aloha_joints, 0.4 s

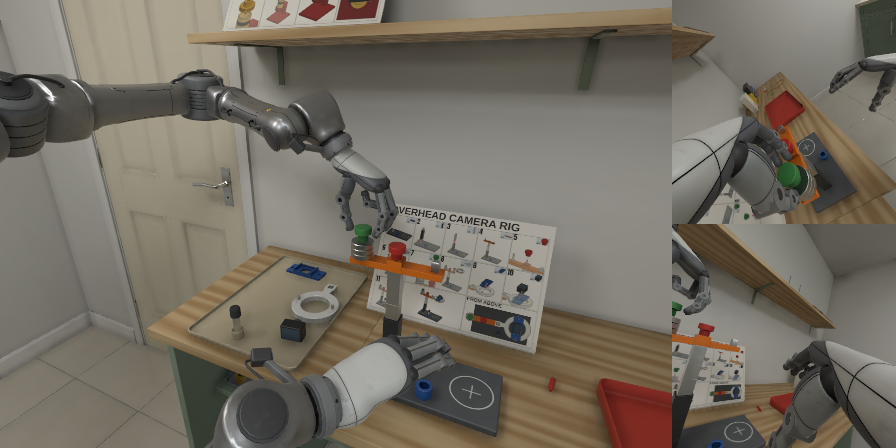R joints 32 17 -50 84 -28 -21 87, 709 78 224, 46 59 -66, 75 14 64, 104, tips 9 -10 133, 25 112 135, 6 113 135, -11 113 131. L joints 58 79 -61 115 67 -52 37, 655 337 335, -1 0 -100, -94 34 1, 41, tips 14 -22 134, 26 -79 135, 7 -79 135, -11 -43 70. Torso joints 860. Base. Camera 640 -343 624, -5 92 -38, 100 5 -1
[1.006, 1.381, -1.065, 2.008, 1.172, -0.902, 0.645, 0.39, 0.014, -0.022, 0.134, 0.026, -0.079, 0.135, 0.007, -0.079, 0.135, -0.011, -0.043, 0.070, 0.561, 0.300, -0.866, 1.473, -0.487, -0.367, 1.520, 1.00, 0.009, -0.010, 0.133, 0.025, 0.112, 0.135, 0.006, 0.113, 0.135, -0.011, 0.113, 0.131, 0.860, 0.000, 0.000, 0.000]

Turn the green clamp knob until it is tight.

[1.012, 1.230, -1.062, 2.076, 0.813, -1.464, 1.550, 0.31, 0.015, -0.027, 0.134, 0.026, -0.074, 0.135, 0.007, -0.075, 0.135, -0.011, -0.043, 0.071, 0.562, 0.300, -0.865, 1.472, -0.488, -0.367, 1.520, 1.00, 0.009, -0.010, 0.133, 0.025, 0.112, 0.135, 0.007, 0.113, 0.135, -0.011, 0.113, 0.131, 0.860, 0.000, 0.000, 0.000]
